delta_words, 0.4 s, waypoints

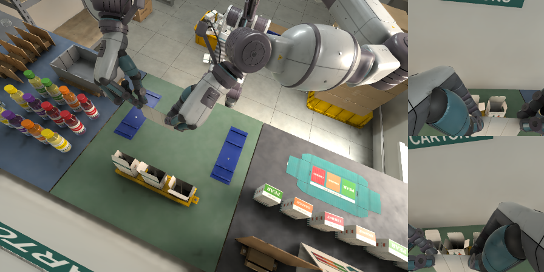R -127 443 327, 51 81 -29, -60 9 -79, 0, tips 21 47 154, 25 65 155, 9 54 93. L -34 448 284, -54 82 18, 20 -9 98, 0, tips 22 -51 152, 25 -67 154, 9 -56 79. Base. Camera 711, 11 88 46, 99 -12 0

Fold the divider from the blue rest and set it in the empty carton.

R left 3 down 2 near 3t501510496i502489496m500499496 L left 2 down 1 open 1t502493498i501506498m500500500
